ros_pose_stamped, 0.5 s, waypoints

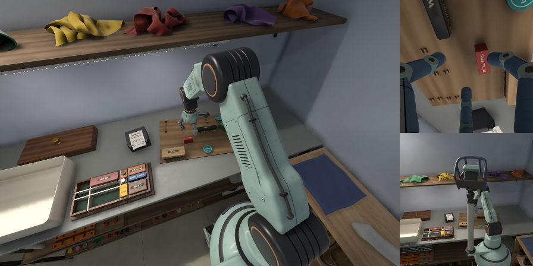R 566 65 106, 3 1 -100, -63 78 -1, 67, tips 0 -42 146, 36 21 146, -36 21 147. Base. Head -18 53. Camera 39 186 765, 57 -19 -80, -32 -95 0
pose: {position: {x: 0.5664, y: 0.0648, z: 0.1060}, orientation: {x: -0.332, y: 0.943, z: 0.001, w: 0.016}}
gripper: {position: 0.0673}
thumb: {thumb_x: 0.0000, thumb_y: -0.0417, thumb_z: 0.1463}
index: {index_x: 0.0360, index_y: 0.0208, index_z: 0.1463}
middle: {middle_x: -0.0361, middle_y: 0.0208, middle_z: 0.1467}
base: {forward: 0.0000, left: 0.0000, turn_left: 0.000}
head: {pan: -0.323, tilt: 0.921}

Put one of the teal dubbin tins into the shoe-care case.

pose: {position: {x: 0.6587, y: -0.1054, z: 0.1002}, orientation: {x: -0.115, y: 0.993, z: 0.002, w: 0.006}}
index: {index_x: 0.0361, index_y: 0.0207, index_z: 0.1462}
middle: {middle_x: -0.0363, middle_y: 0.0208, middle_z: 0.1466}
